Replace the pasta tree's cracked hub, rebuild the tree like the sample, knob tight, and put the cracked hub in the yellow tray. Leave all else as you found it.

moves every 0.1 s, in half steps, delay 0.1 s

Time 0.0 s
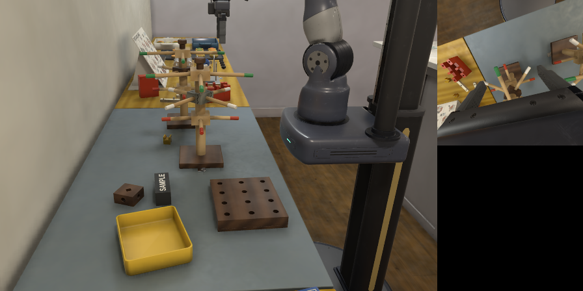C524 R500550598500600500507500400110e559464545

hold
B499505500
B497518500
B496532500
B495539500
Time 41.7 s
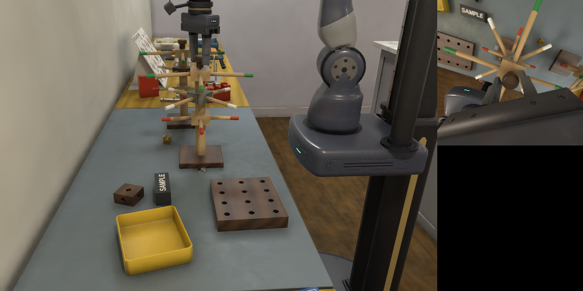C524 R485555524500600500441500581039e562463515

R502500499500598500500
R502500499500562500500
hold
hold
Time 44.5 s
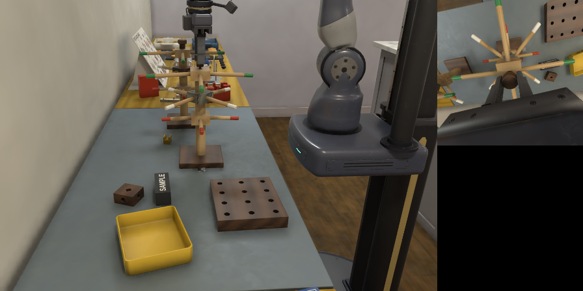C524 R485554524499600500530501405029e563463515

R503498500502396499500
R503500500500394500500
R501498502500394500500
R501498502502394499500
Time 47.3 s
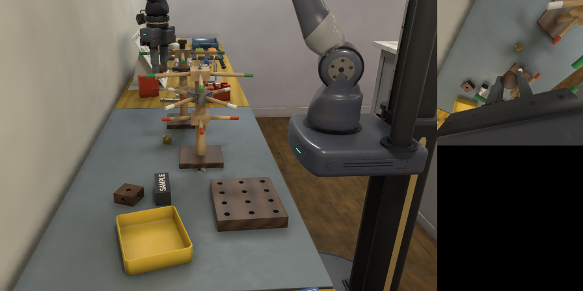C524 R453567543501600500550500587029e530476524

R443586534501516502500
R447588530501516502500
R452592526501516502500
R458594524500516500500
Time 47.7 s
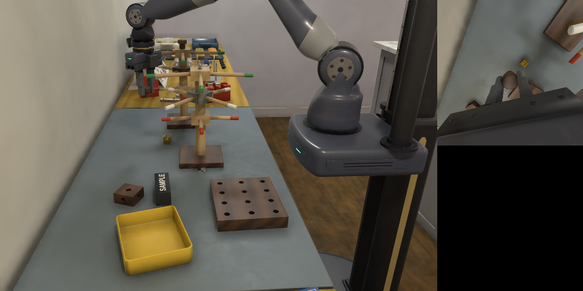C524 R440587550500600500560500580029e515490530

R463598521498516501500
R471602517500516503500
R480604513501516502500
R488598507501514502500
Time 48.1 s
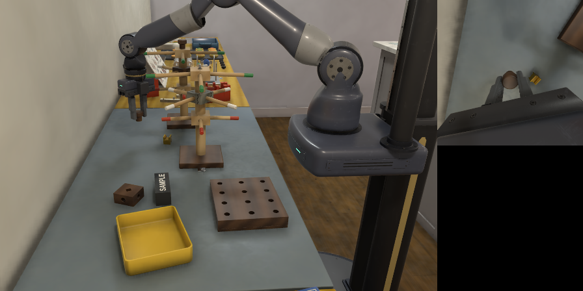C524 R432609555500600500569500572029e504506534

R494578505501510502500
R498554501500508500500
R500536500
R502524499
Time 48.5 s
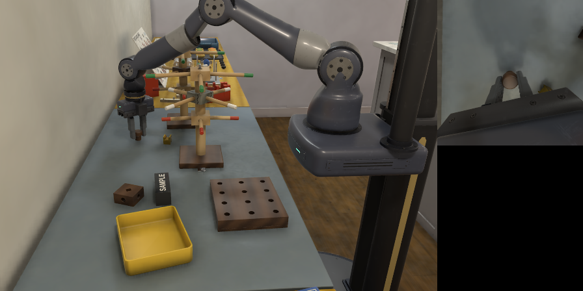C524 R431625556501600500575500567029e498518536

R503512500
hold
hold
R503502500
R500500500500500500519
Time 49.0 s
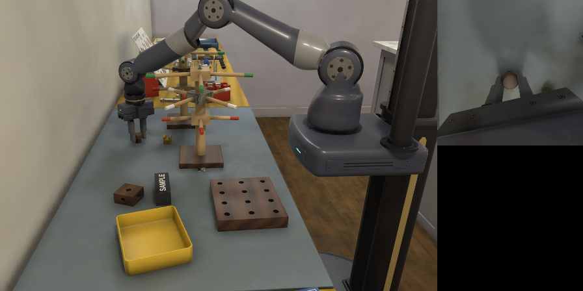C524 R431626556500600500575500567029e497520536

R500498500
hold
hold
hold
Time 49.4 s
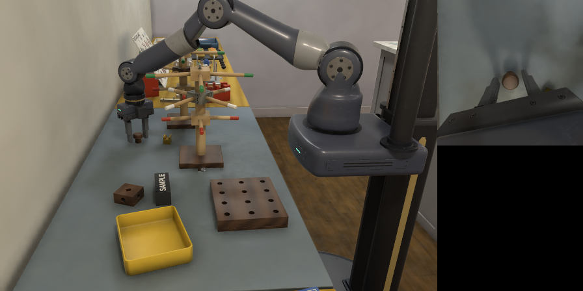C524 R430626556501600500575500567048e497520536

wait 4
R503498500
hold
hold
R502498499
hold
R502486499
R503464500
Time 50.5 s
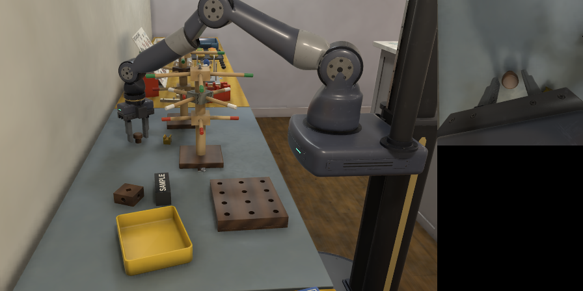C524 R431626556500600500575500567048e497520536

R503442500501502502500
R504426499500506500500
R508412497500512500500
R512402493500518500500
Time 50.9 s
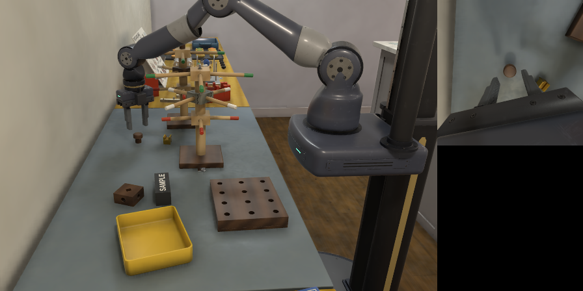C524 R431613556500600500577500564048e500513535

R523398487500520500523
R531400484500518500500
R538402481500518500500
R545404476499520498500
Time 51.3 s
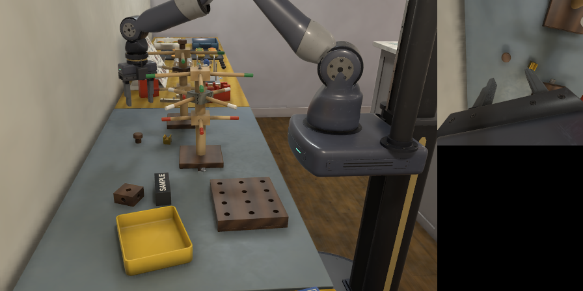C524 R436591553500600501585500553067e509498532

R552408473499520498500
R555414470500518500500
R562418466500518500500
R568424464499520498500
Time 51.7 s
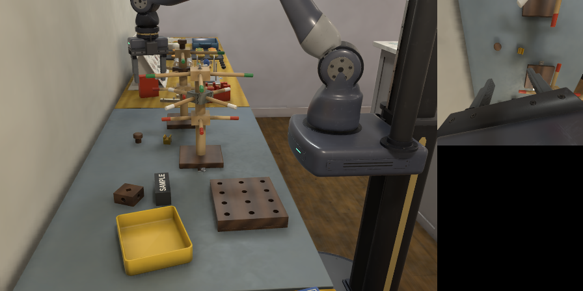C524 R447571546499600501592500540071e522484528

R572430463499520498500
R575436460500518500500
R580442457500518500500
R583448454499520498500
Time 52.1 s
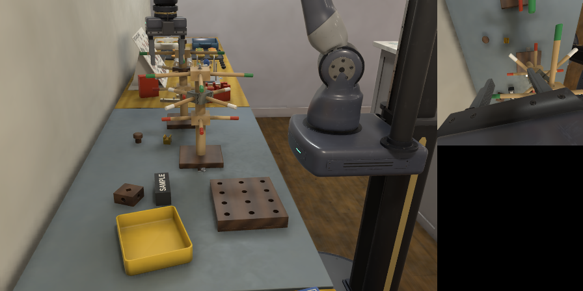C524 R463557537499600501597501526071e538472522

R586460455499520498500
R586476455499518498500
R573496460499516498500
R548520474500512500500
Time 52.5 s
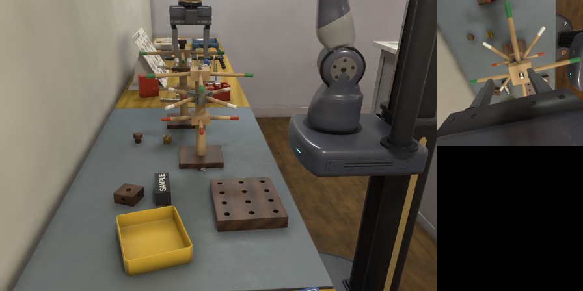C524 R481550527500600500599500512071e558464517

R526540488500508500500
R509546496
R502536499499500498500
R500516500
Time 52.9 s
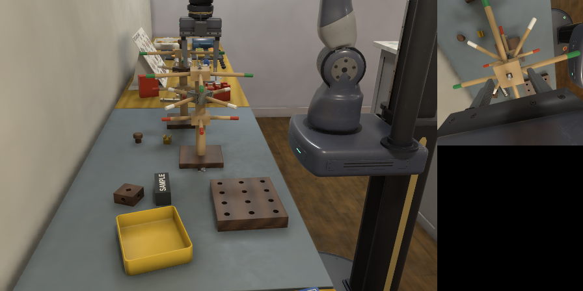C524 R485558524500600500600500507071e562463515

R501504502
R501500502
hold
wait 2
R500500503
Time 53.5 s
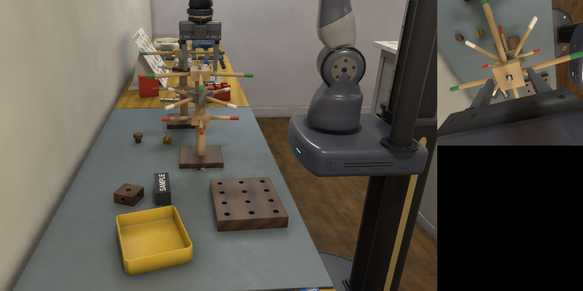C524 R485559524500600500600500507071e560464516

hold
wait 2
R500502500
R501504502500500500460
R501502502500500500460
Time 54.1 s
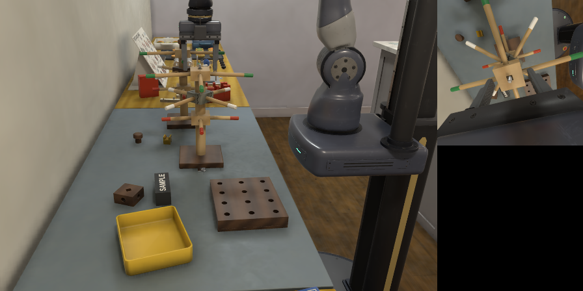C524 R485560524500600500600500507071e560464516

R501500502500500500460
hold
hold
R501500502500500500460
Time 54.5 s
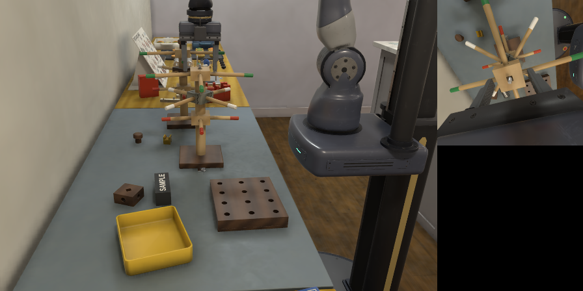C524 R485560524500600500600500507069e560464516

R501500502500500500460
R500500500500500500490
R500496500500500500490
R501476502500500500490
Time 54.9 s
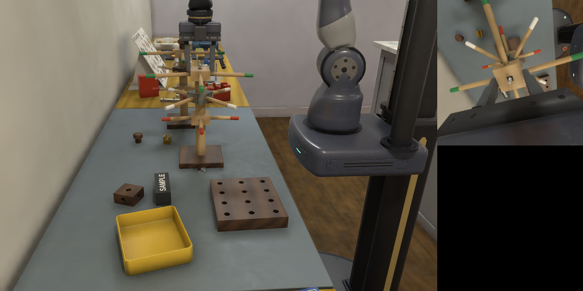C524 R485560524500600500600500507053e560464516

R501454502
R501440502
R502434503
R509440516500498500500
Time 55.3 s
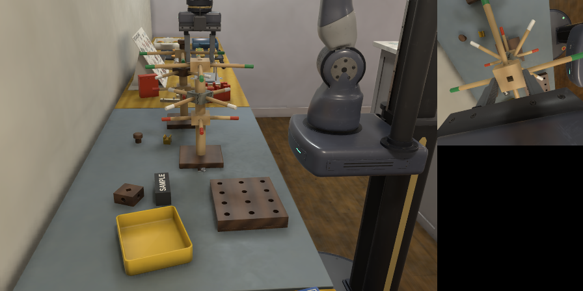C524 R485552524500600500600500507053e563463515

R519452531500496500500
R532474559500492500500
R545496582500492500500
R551518590500492500500
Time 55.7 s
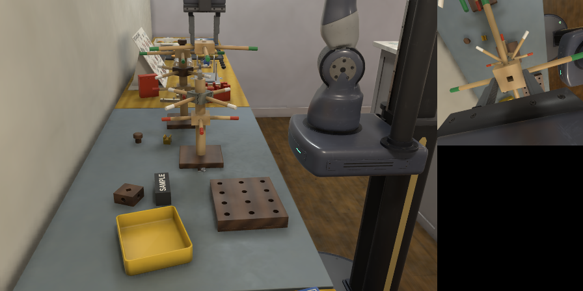C524 R489542531500600500599500511053e569462516

R549534588502490499500
R548548587502490499500
R545560582502490499500
R541568574502490499500
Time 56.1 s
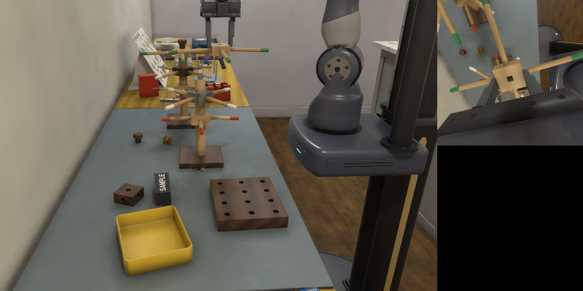C524 R500549550500600499598500517053e572462517

R539576568502490499500
R537584562501492502500
R531588554501492502500
R528594549502490499500
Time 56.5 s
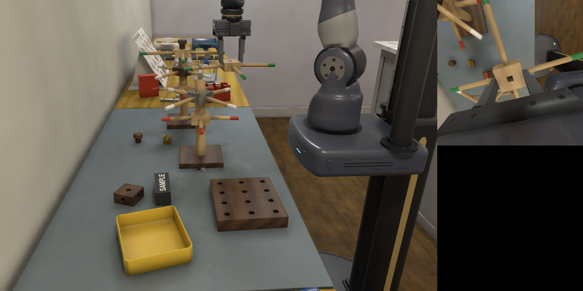C524 R509565565500600499597500524053e567463522

R524596542502490499500
R519600535500490500500
R517602529500490500500
R515604524502490499500
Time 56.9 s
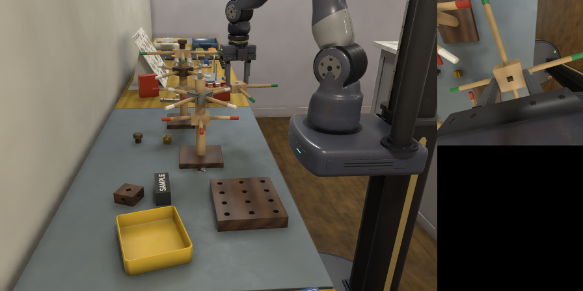C524 R514585574500600499595500531053e557467534

R512604519503492500500
R507602512501492502500
R505598506500492500500
R504578502500492500500
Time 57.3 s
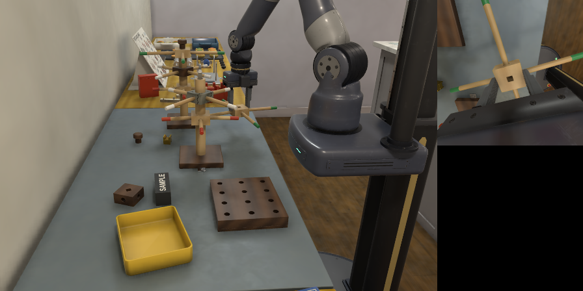C524 R517608578500600500593500538053e545476549

R503554500
R502534499
R502524499
R500512500
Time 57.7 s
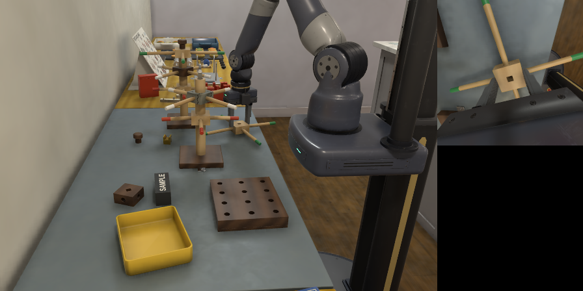C524 R517622579500600500591500541053e537485557

hold
R500502500
hold
R500502500500500500518
hold
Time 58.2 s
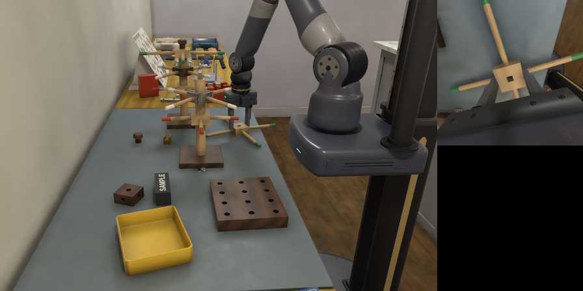C524 R517623579500600500591500541053e537486558

R500498500
hold
hold
hold
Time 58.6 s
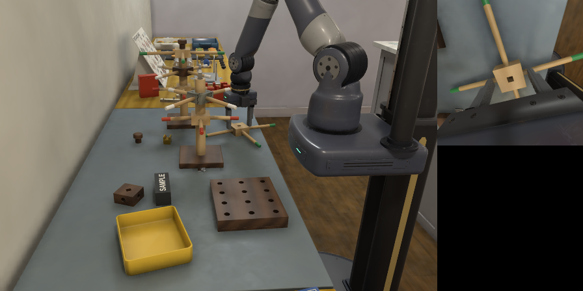C524 R517623579500600500591500541071e536486558

hold
hold
R502498499
hold
R502500499
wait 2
R502476499
R502450499
R508430494500496500500
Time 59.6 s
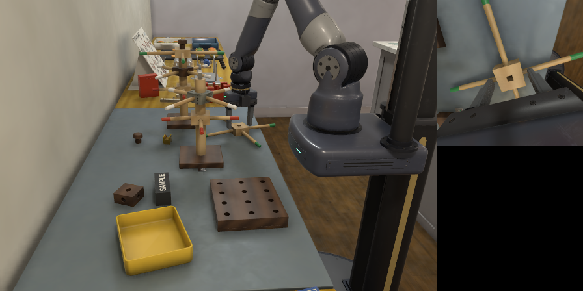C524 R517622579500600500591500541071e538484557

R513422488500492500500
R517410479500490500500
R519402473500488500500
R518398464500486500500
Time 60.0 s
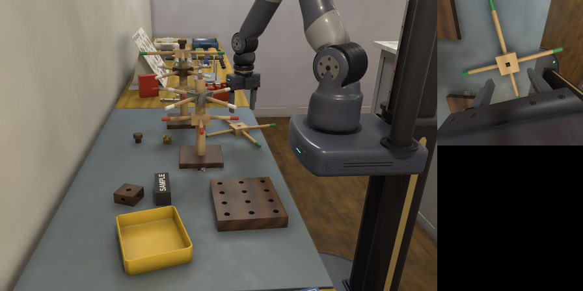C524 R520605576500600500589500545071e549473545

R513402455500486500500
R507406447500488500500
R501414439499488498506
R493422428499486498500
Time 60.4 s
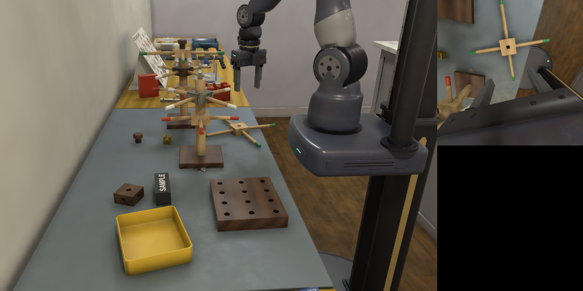C524 R522583567499600501584500554071e565464527

R485432421499486498500
R476442413498488501500
R470454407498488501500
R463468402497488500500
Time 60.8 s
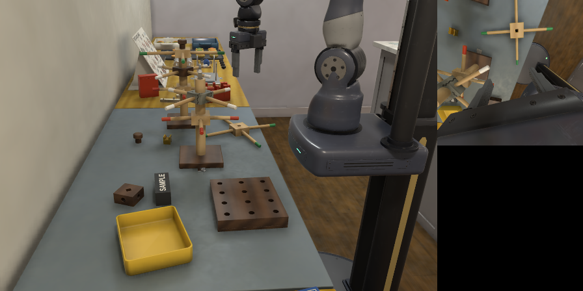C524 R519568550500600501578500562077e579462514

R458480401497486500500
R453492402498486501500
R449500400498488501500
R446510403499488498500
